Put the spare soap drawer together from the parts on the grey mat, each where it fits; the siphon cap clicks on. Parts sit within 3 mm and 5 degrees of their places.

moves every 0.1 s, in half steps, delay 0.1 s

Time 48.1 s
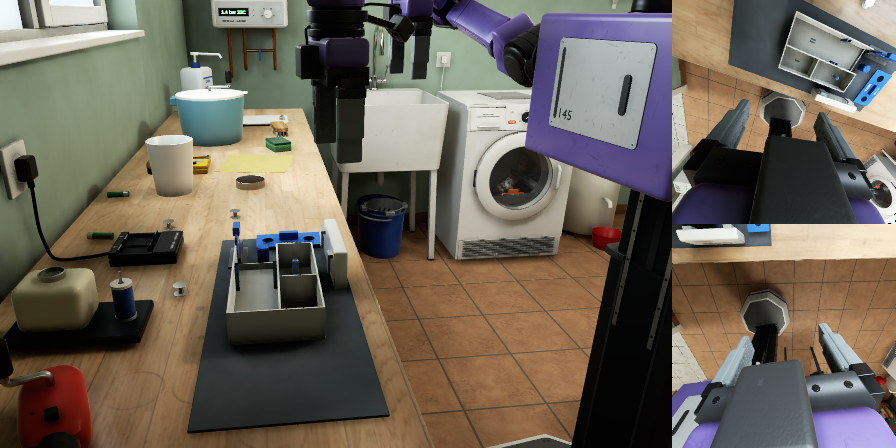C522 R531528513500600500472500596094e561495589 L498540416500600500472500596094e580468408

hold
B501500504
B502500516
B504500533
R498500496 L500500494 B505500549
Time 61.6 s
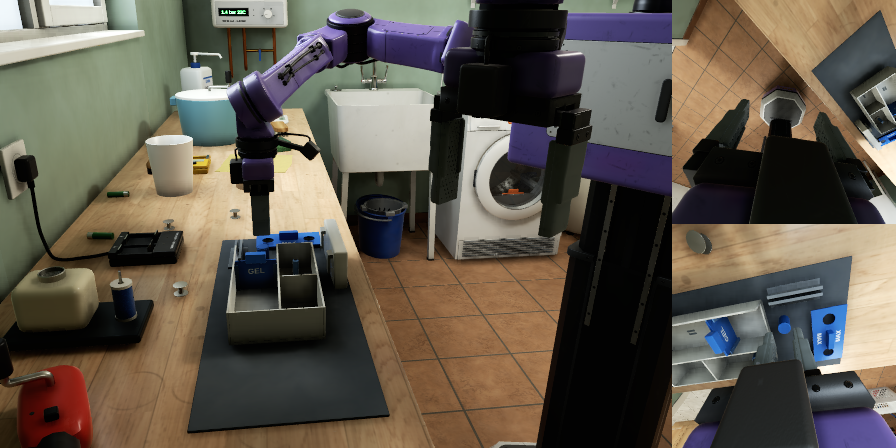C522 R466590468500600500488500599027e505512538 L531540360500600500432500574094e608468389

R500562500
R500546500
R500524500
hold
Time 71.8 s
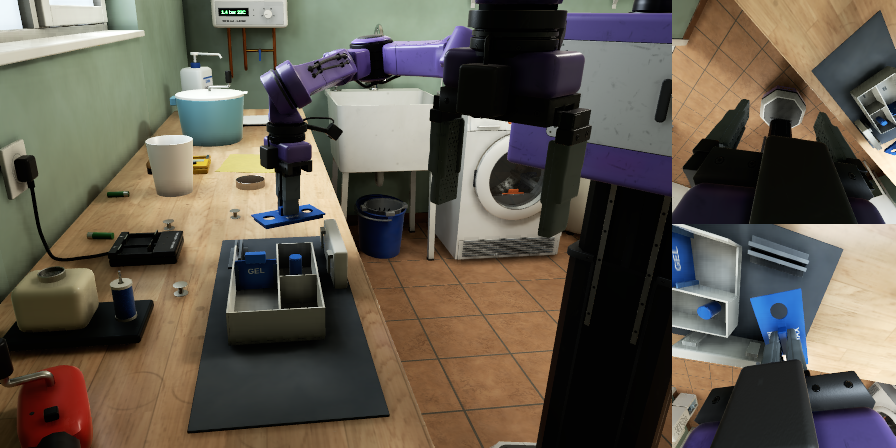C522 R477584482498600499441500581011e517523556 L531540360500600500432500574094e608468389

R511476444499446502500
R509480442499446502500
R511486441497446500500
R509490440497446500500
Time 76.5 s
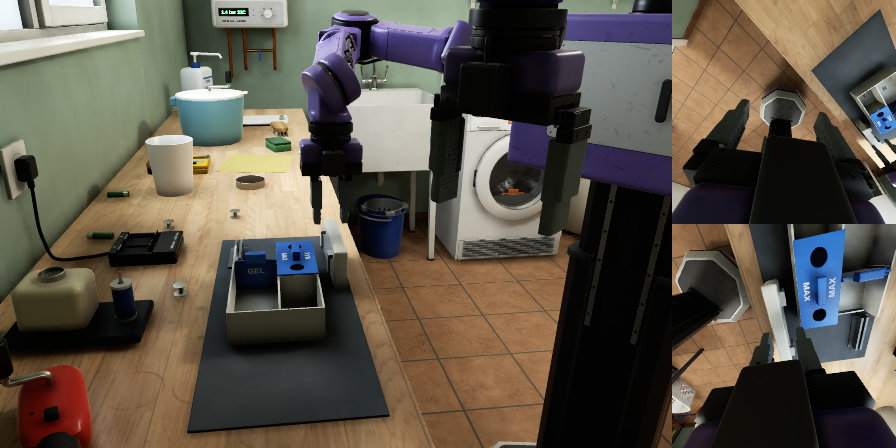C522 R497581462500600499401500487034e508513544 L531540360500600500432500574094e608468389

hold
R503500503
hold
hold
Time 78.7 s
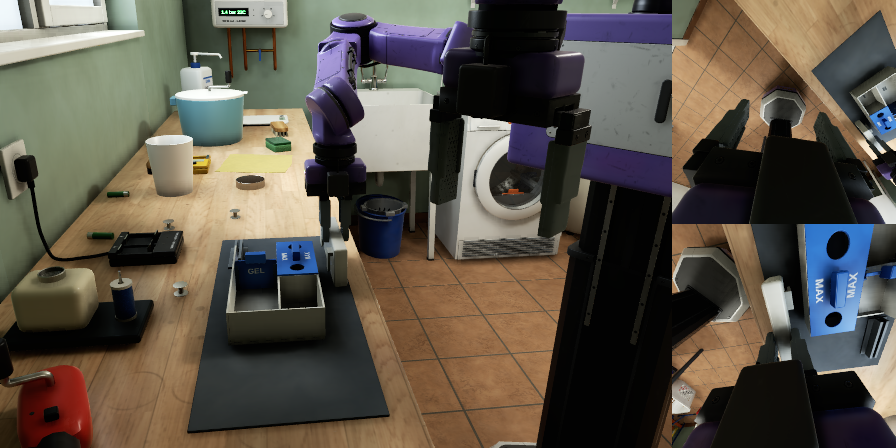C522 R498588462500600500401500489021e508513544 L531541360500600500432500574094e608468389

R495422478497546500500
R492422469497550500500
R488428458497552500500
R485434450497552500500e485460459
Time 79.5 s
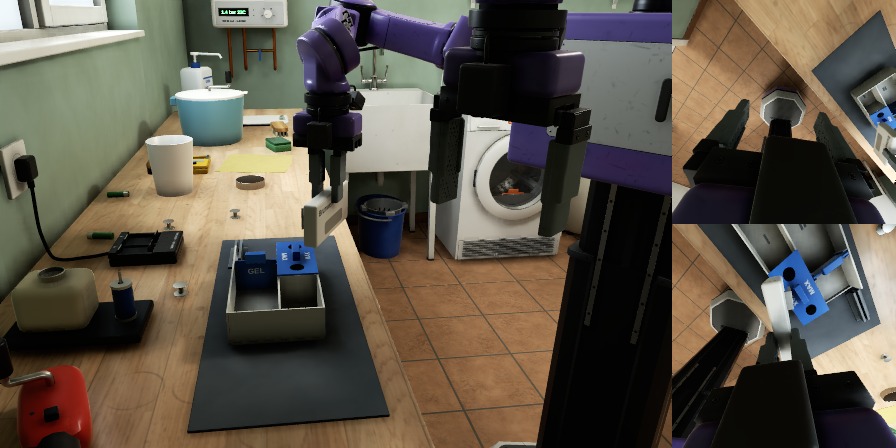C522 R494567450499600497408500539021e504501533 L531540360500600500432500574094e608468389

R477476422497552503500
R476482420497554503500
R476490420497554503500
R476496420497552503500e496474415
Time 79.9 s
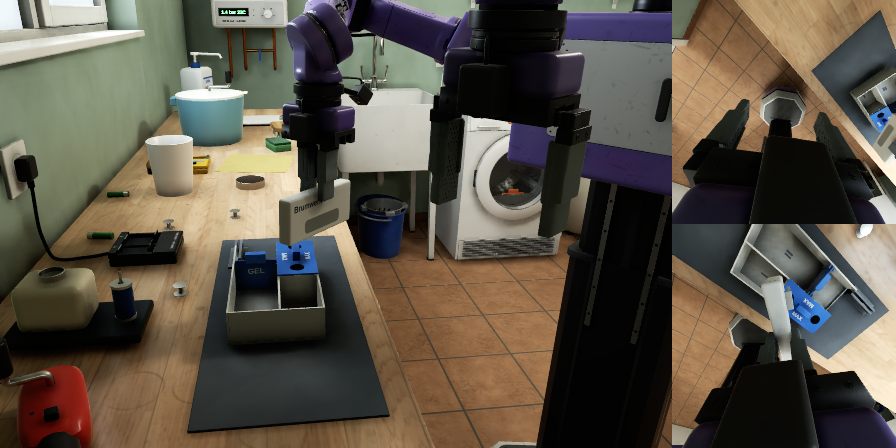C522 R490563438497600497423500564021e503494520 L531540360500600500432500574094e608468389

R476502420497552503500e497482416
R476508420497552503500
R476514420497552503500
R477520422496552505500
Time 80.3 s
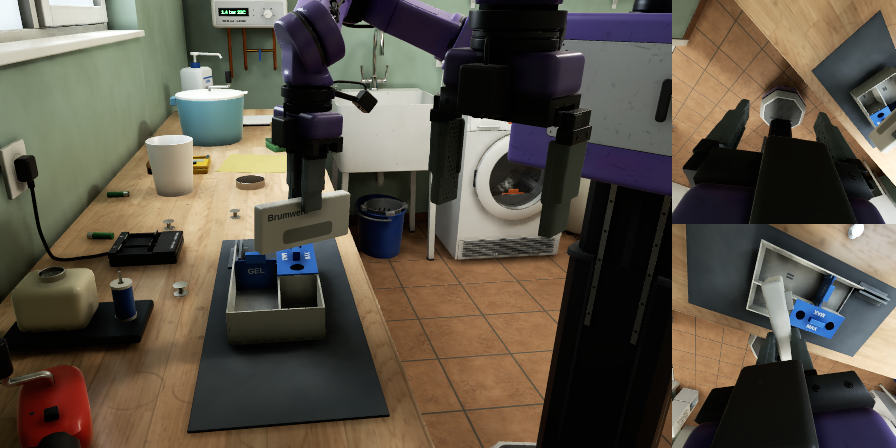C522 R486564425495600497444499583021e502491506 L531540360500600500432500574094e608468389

R477524422496552505500
R477530425496552505500
R479534429497550503500e512514415
R479538435499546504500e510522420
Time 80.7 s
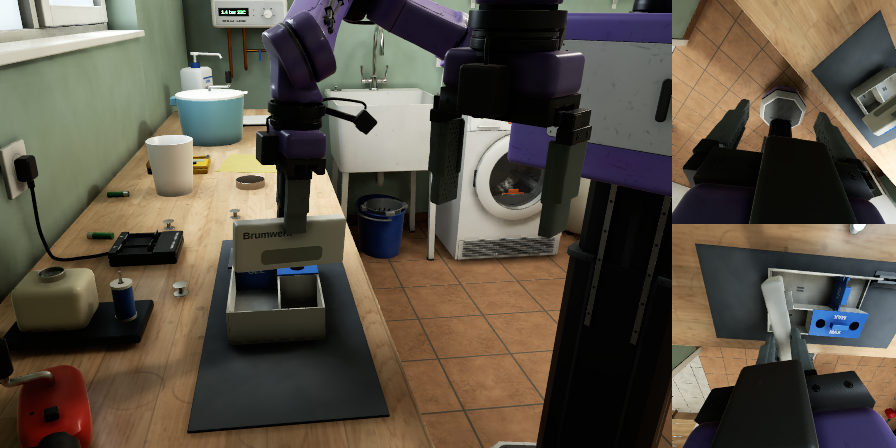C522 R482567413492600498470500595021e504491492 L531540360500600500432500574094e608468389

R483536446500534503500
R488532458499522502500
R492524472
R495516485
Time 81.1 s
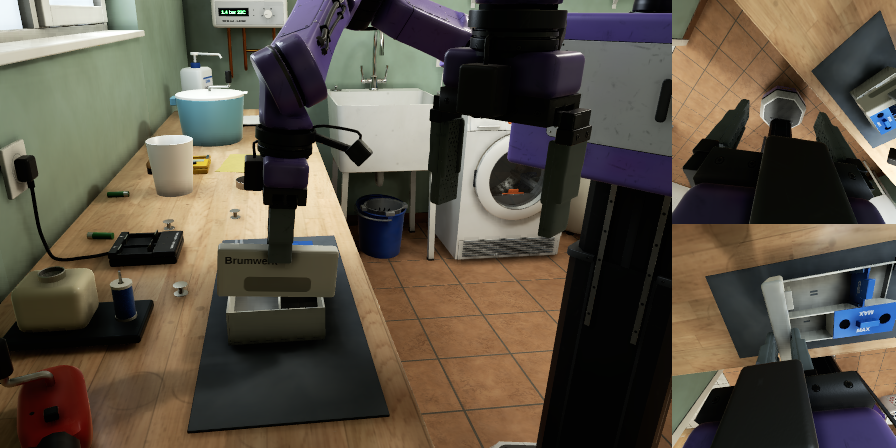C522 R480573405491600499488499599021e505494483 L531541360500600500432500574094e608468389

hold
R500504497
hold
hold
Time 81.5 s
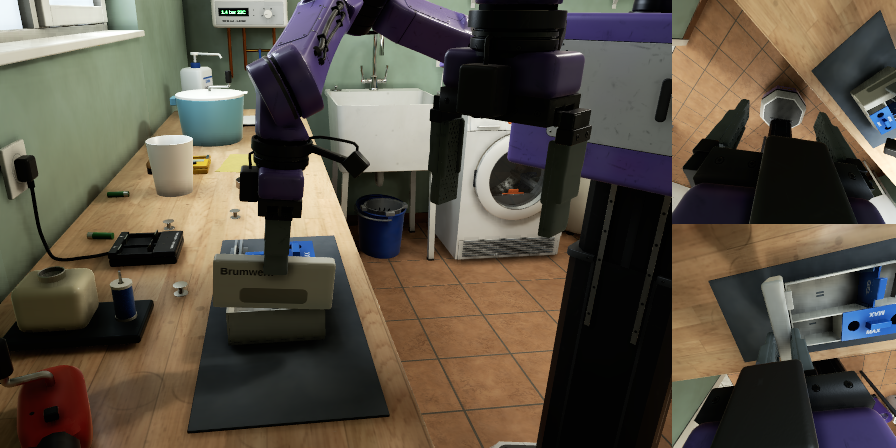C522 R479574403491600499489500599021e505495481 L531540360500600500432500574094e608468389

hold
hold
R499512502
R499526502
R500538503
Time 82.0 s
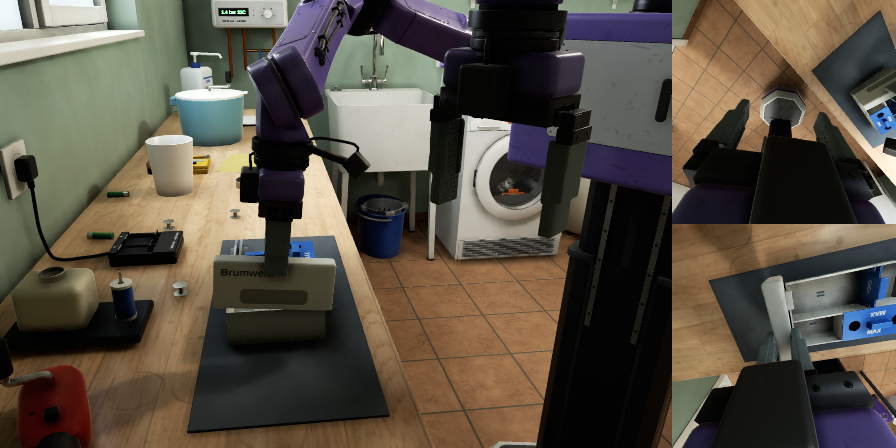C522 R479575403491600499489500599021e505496481 L531540360500600500432500574094e608468389

R500540503
R505544504
R506548502
R503548503501500490500
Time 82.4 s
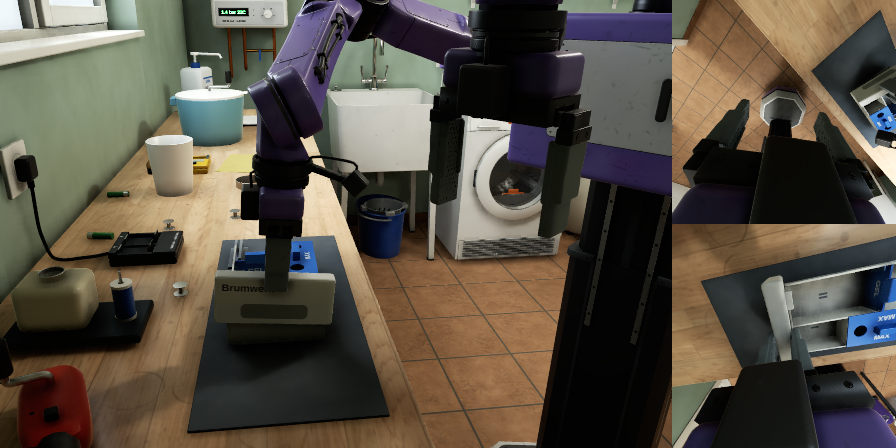C522 R479582404491600499489500599021e505498480 L531540360500600500432500574094e608468389

R497546500501500483500
R496538499501500483500e492544491
R496532499502500488500
hold
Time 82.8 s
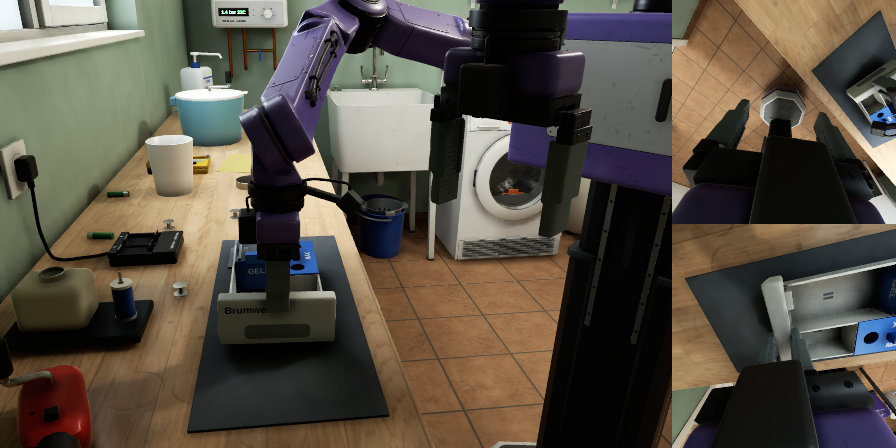C522 R479589404498600500488500599021e504504478 L531541360500600500432500574094e608468389

hold
R502502501
hold
hold
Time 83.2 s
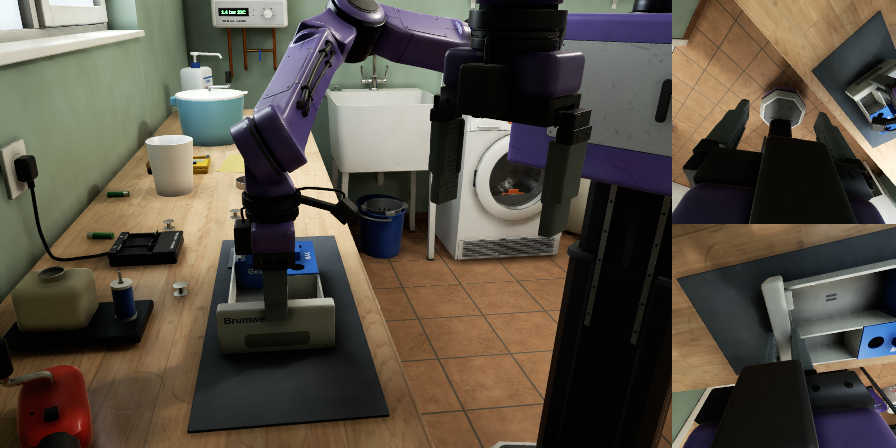C522 R479590404500600500488500599021e503505478 L531540360500600500432500574094e608468389

hold
R499502502500500500540
R499502502500500500540
R500502500500500500540
R500500500499500502533
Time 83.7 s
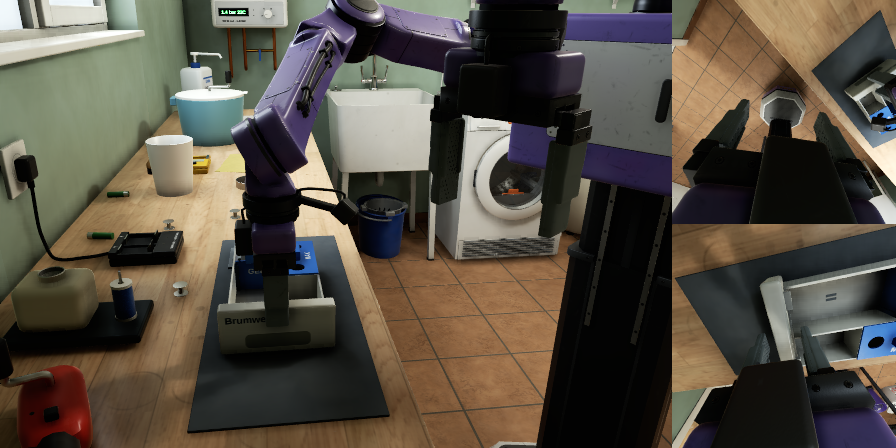C522 R479591404500600500488500599062e503505478 L531540360500600500432500574094e608468389

hold
hold
R500496500500500500500
R500482500
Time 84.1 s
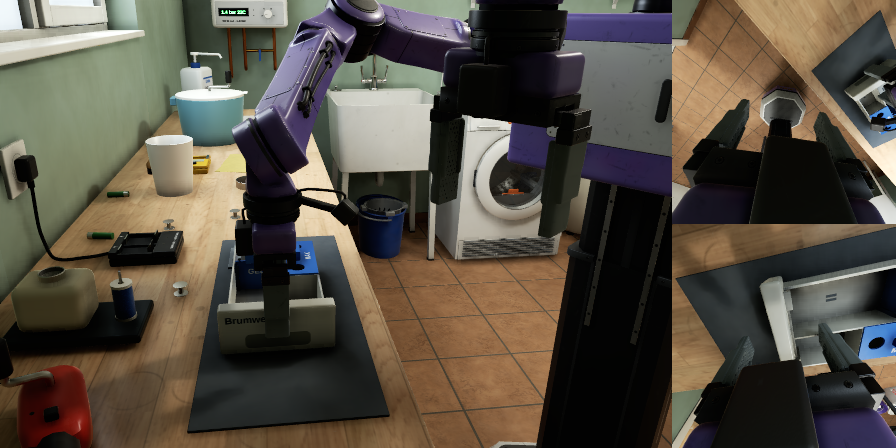C522 R479591404499600500488500599094e503505478 L531540360500600500432500574094e608468389

R500460500
R502426507
R506396518e501446535
R513380537e501436558
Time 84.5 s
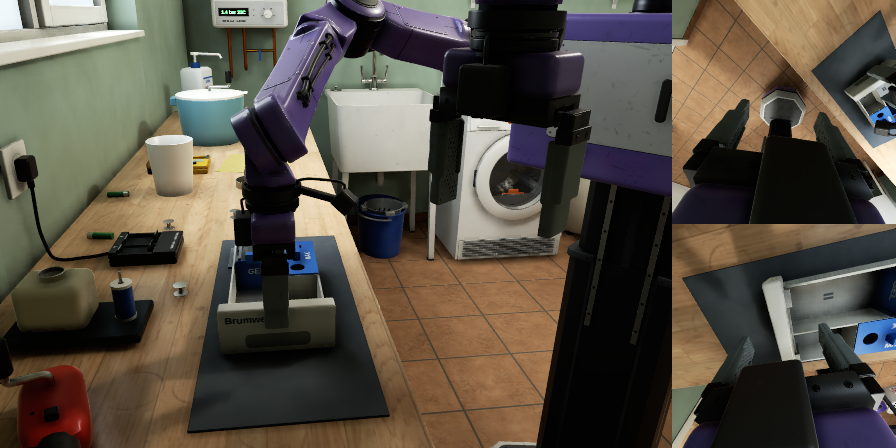C522 R479584404499600500488500599094e504500481 L531541360500600500432500574094e608468389

R520380559e499434578
R527404583e498440595
R530432594e497454602
R527464583
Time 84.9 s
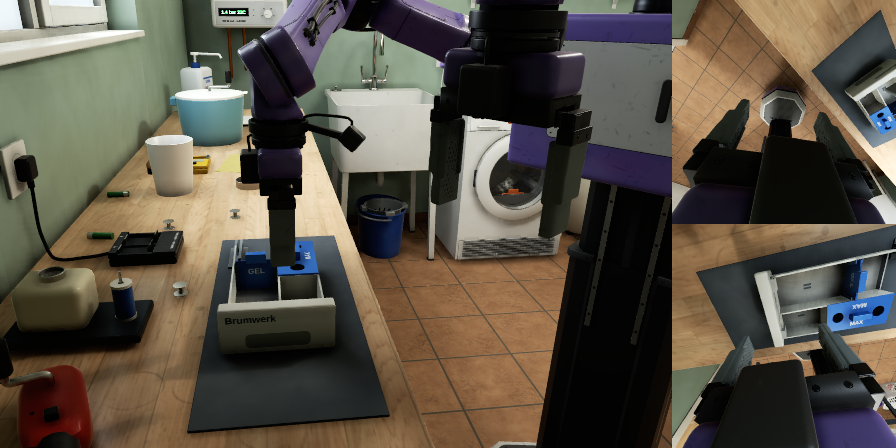C522 R482567413499600499488501599094e504491494 L531540360500600500432500574094e608468389

R522484561
R513496534
hold
hold
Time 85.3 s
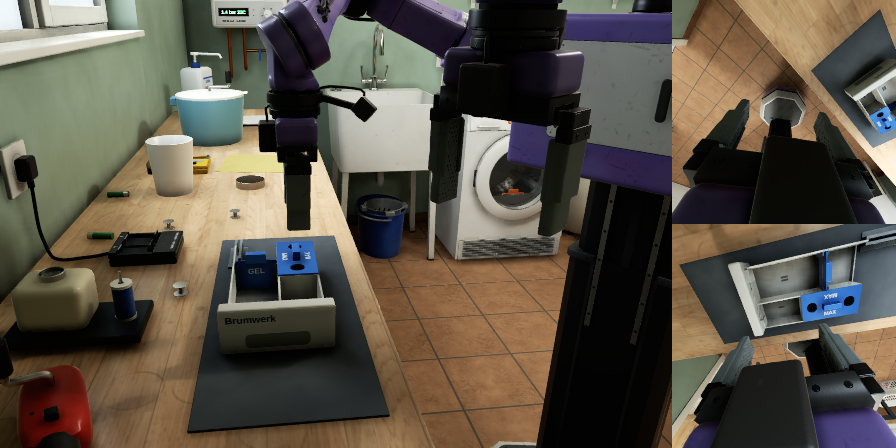C522 R485564423499600499488501599094e504489502 L531540360500600500432500574094e608468389

hold
hold
hold
hold
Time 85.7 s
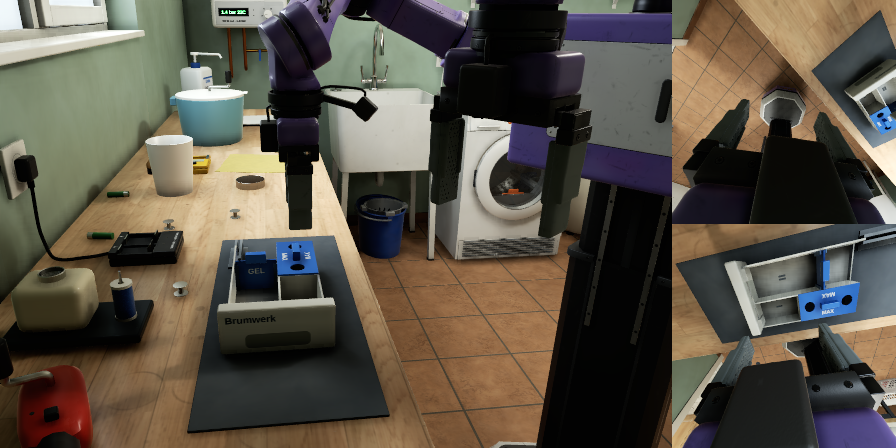C522 R485564423500600500488500599094e504489503 L531540360500600500432500574094e608468389

hold
hold
hold
hold
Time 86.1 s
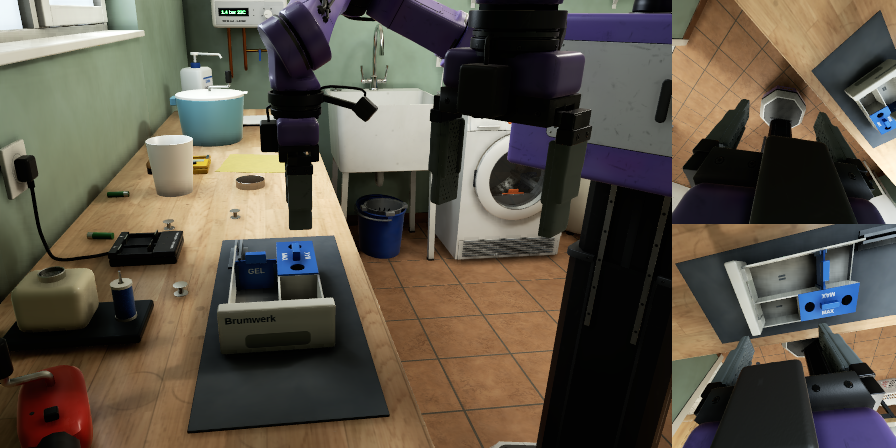C522 R485564423500600500488500599094e504489502 L531540360500600500432500574094e608468389

hold
hold
hold
hold
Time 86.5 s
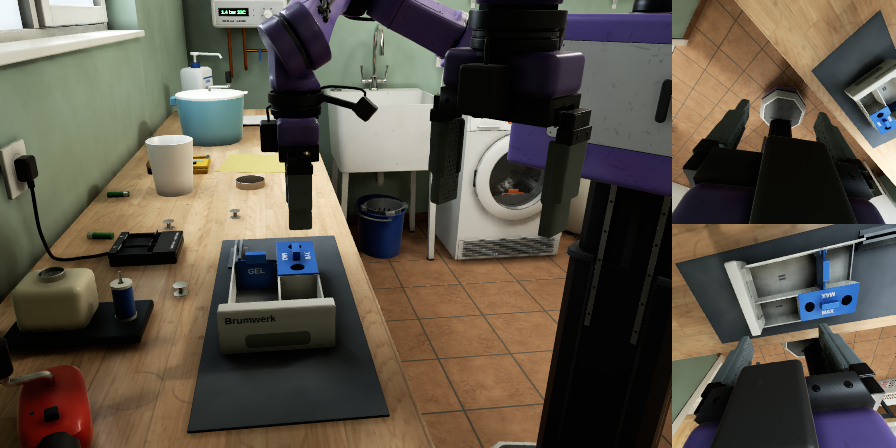C522 R485564423500600500488500599094e504489502 L531540360500600500432500574094e608468389

done
